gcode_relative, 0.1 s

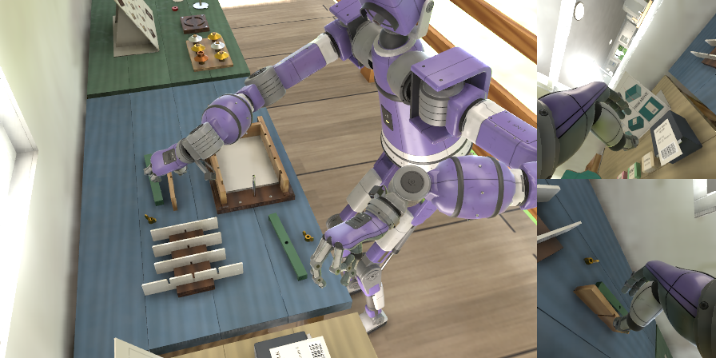R 668 -99 81, -7 -55 -84, 99 -12 0, 48, tips 15 15 124, 24 76 126, 6 80 125, -10 40 66. L 461 458 223, 39 40 -83, -92 9 -39, 40, tips 15 -19 124, 23 -74 125, 6 -74 125, -10 -40 66. Base. Camera 750 873 946, -26 -68 -69, -93 37 0

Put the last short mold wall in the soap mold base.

T1 G91 G1 X0.3 Y-0.1 Z-2.4 A0.0 B0.0 C0.0 S39.5
T1 M100 (thumb) 0.0 -3.8 -0.1
T1 M100 (index) 0.1 -2.8 0.0
T1 M100 (middle) 0.0 2.3 0.0
T2 G91 G1 X0.0 Y0.0 Z0.0 A0.0 B0.0 C0.0 S40.8
